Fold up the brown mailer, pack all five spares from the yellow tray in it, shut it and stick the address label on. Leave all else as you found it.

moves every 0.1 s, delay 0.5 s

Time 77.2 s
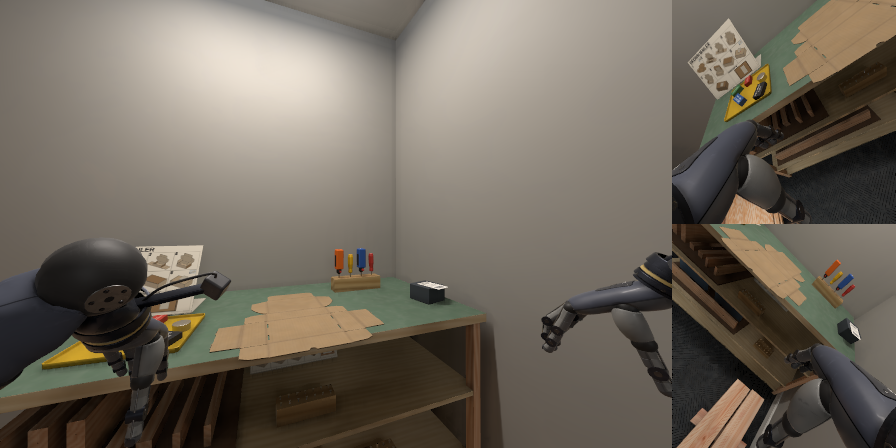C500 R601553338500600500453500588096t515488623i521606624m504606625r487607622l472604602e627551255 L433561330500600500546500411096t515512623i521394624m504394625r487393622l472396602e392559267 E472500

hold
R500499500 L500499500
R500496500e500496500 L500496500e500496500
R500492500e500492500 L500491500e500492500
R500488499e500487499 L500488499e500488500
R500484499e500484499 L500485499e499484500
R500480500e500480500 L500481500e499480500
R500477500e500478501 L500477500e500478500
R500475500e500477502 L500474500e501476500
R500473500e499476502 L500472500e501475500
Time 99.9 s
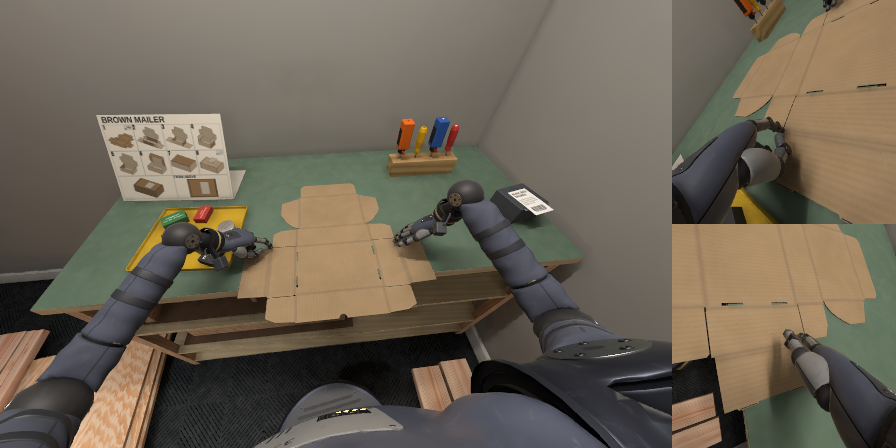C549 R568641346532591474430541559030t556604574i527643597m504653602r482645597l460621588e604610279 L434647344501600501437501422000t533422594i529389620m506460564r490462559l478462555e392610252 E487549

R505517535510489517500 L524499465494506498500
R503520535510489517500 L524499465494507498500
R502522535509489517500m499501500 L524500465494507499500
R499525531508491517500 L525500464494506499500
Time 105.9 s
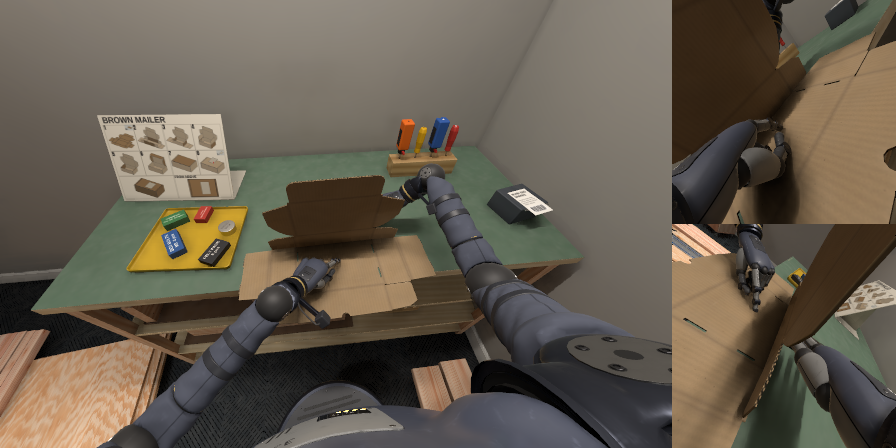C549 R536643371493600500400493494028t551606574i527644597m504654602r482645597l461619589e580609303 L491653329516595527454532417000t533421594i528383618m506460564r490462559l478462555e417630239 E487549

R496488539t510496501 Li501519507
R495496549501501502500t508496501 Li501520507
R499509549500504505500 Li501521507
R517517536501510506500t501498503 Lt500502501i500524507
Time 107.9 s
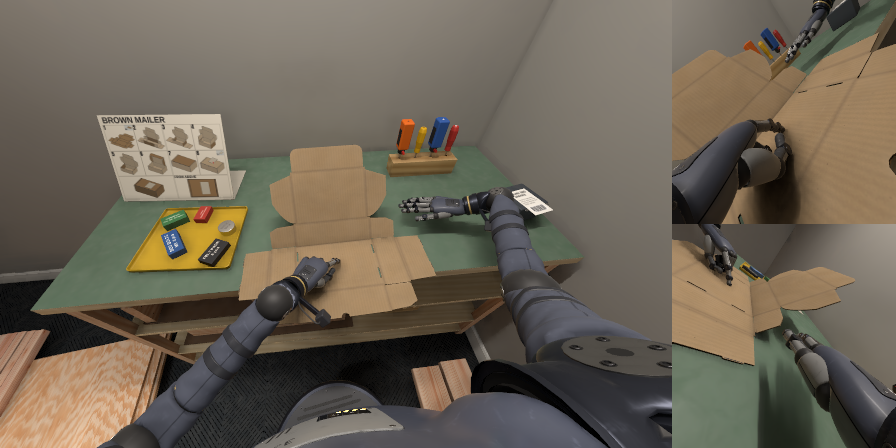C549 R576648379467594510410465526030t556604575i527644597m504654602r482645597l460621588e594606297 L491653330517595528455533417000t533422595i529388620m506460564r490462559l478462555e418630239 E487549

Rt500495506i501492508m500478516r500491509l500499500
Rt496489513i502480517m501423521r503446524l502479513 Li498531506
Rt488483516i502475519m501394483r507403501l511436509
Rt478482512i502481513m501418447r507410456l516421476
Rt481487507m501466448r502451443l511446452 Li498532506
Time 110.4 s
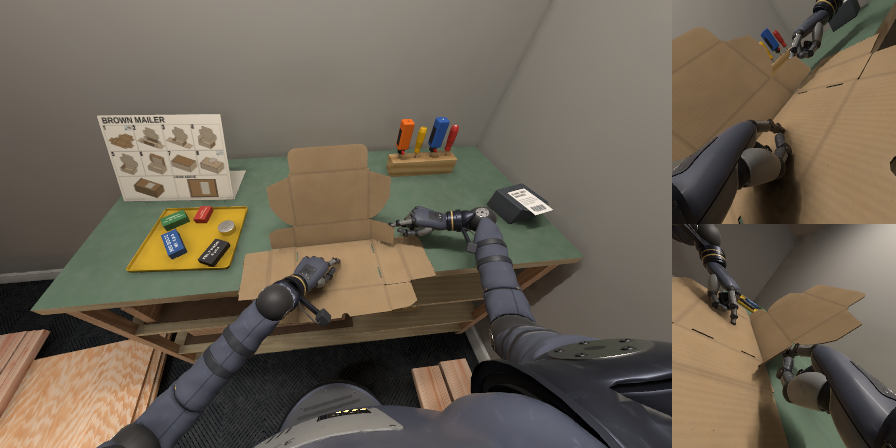C549 R552643363448584515419446522000t533578594i528610622m506540564r490538558l478537554e588622278 L491652330517595528455533417000t533422595i528390621m506460564r490462559l478462555e417630239 E487549

R474513510502515496500
R482511511501511497500
R492505507
R505499500500498501500 Li498531505
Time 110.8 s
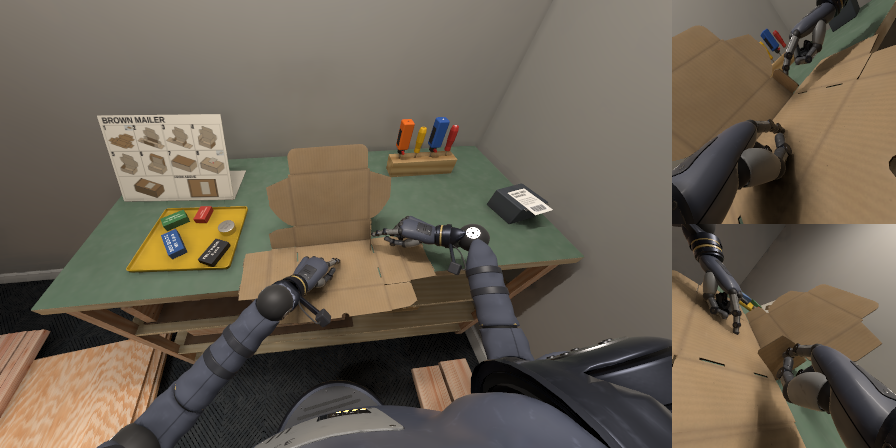C549 R541643355454584528422447533000t533578594i529609622m506540564r490538558l478537554e582629260 L491652330517595528454533417000t533422595i528389621m506460564r490462559l478462555e417630239 E487549

R517492493499489503500i500499501
R527488494497483504500
R533486502496481503500i500499501e531486531
R535488512495483502500 L496518497493504506500
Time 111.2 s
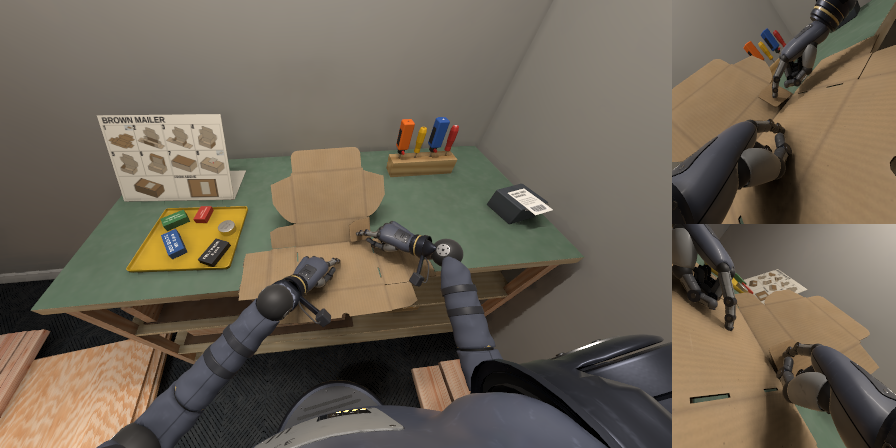C549 R530648358466586539428450548000t533578594i529610621m506540564r490538558l478537554e572633253 L491652330517595528455533417000t533422595i529390621m506460564r490462559l478462555e418630239 E487549

R534491519493486501500 L493516500492511507500
R536497511494490501500 L490515502492517508500
R538503491498495502500 L490515503492518509500
R534505470501498503500 L490514502492518509500
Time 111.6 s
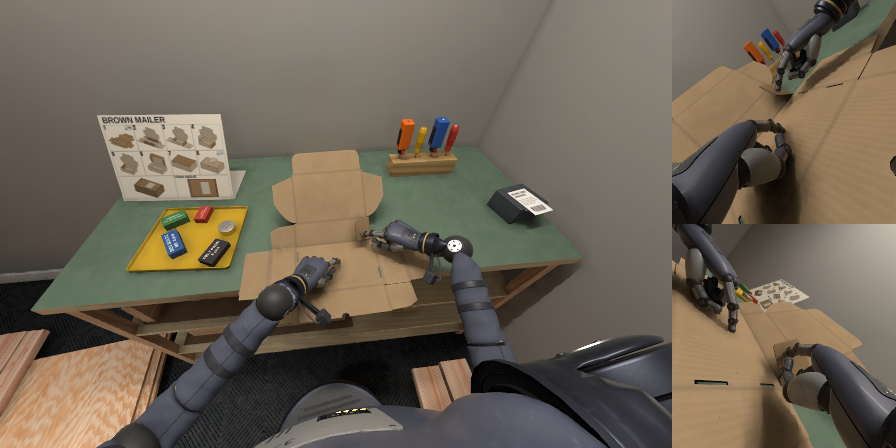C549 R536645356459585533424448540000t533578594i529610621m506540564r490538558l478537554e580631256 L491652330517595528455533417000t533422595i529390621m506460564r490462559l478462555e418630239 E487549

R525504458502499502500 L491514502492518509500
R515502454503499500500 L491514503492518510500
R509500452503500498500 L490514504492518510500
R507499451504500496500 L491514504492518509500
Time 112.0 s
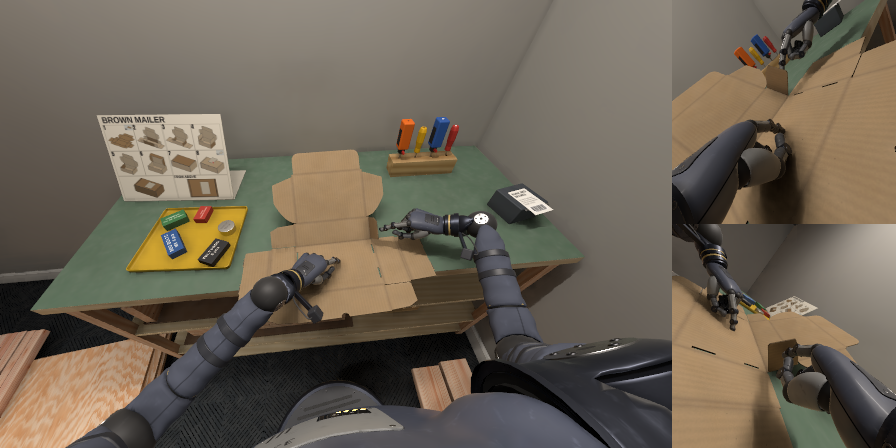C549 R551641359451586517419449527000t533578594i529609622m506540564r490538558l478537554e590623271 L490652331517595525443530423000t533422595i528391621m506460564r490462559l478462555e411626245 E487549

R507498450505500494500 L491514505493518509500i500529505
R506498450506501494500 L492513505494519510500
R503499451507501495500 L493513505494519510500
R494504453508501497500 L493513505494519510500i500529505
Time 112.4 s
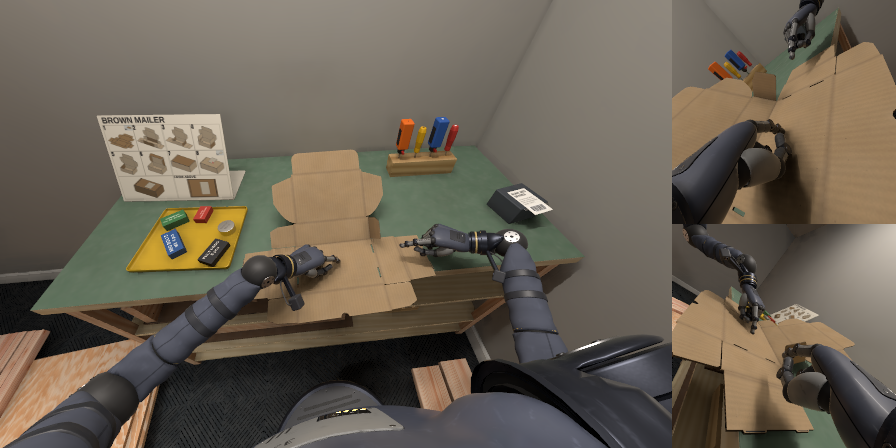C549 R562642343449584518420446524000t533578594i529609622m506540564r490538558l478537554e595624256 L487650334516597518424524439000t533422595i527391622m506460564r490462559l478462555e403617257 E487549

R482511456510503499500 L494513505494519510500
R471516462511504500500e464487444 L494513503496515509500
R464519468511505500500e474477446 L494514499i501528505
R461523474511507499500e479473453 Li501527505
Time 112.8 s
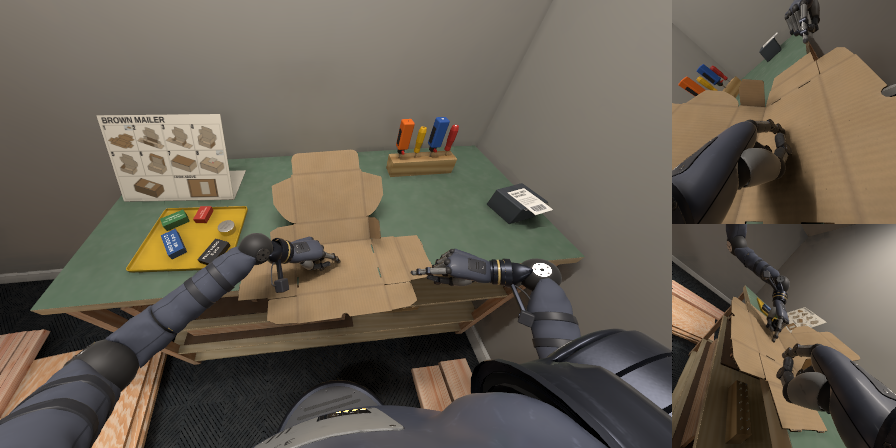C549 R566641321456586526416450521000t533578594i529609622m506540564r490538558l478537554e594623232 L486649338514598510410517459000t533422595i528391622m506460564r490462559l478462555e402610268 E487549

R459526482511509498500e478476463
R458528490511510497500e478482473 Li501526505
R458530495511511495500e478488481
R468524498508509496500e483493489
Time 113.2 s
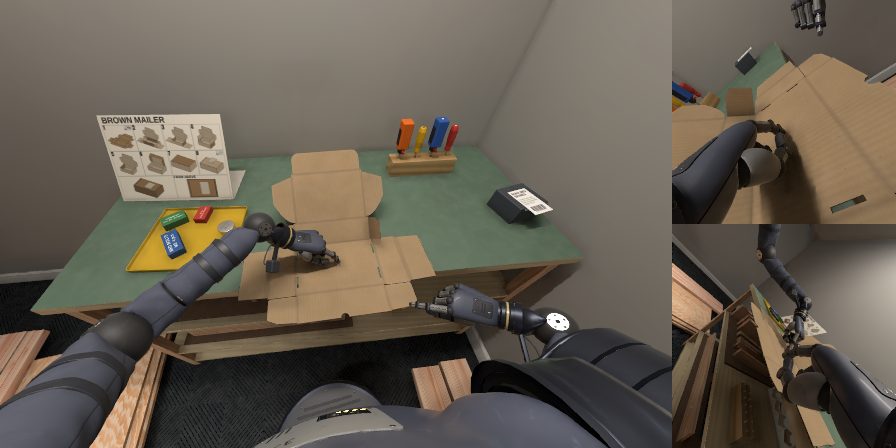C549 R559645303460582541415450517000t533578594i529609622m506540564r490538558l478537554e581619207 L485649341511599503403512480000t533422594i528392622m506460564r490462559l478462555e407605276 E487549

R485512499503504498500e492497496
Re499500499 Li501525504
R500501501500500500500
hold
